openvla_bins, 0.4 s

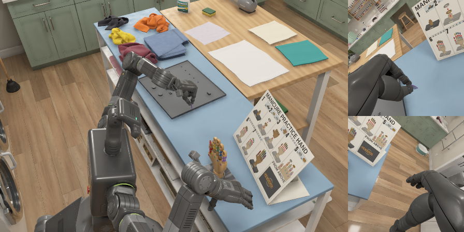R 173 279 1120, 6 73 68, 97 -20 14, 96, tips 15 -12 123, 21 106 124, 4 106 125, -13 107 122, -28 104 102. L 79 -64 1607, 16 68 71, -85 46 -25, 0, tips 15 -39 125, 17 -50 125, 6 -45 62, -10 -43 56, -22 -41 51. Base. Camera 1296, -5 -73 -68

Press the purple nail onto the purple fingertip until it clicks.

128 128 128 128 128 128 255 128 128 128 128 128 128 128 128 128 128 128 128 128 128 128 153 158 62 129 130 128 2 128 128 128 128 128 128 128 128 128 128 128 128 128 128 128 128 128 128
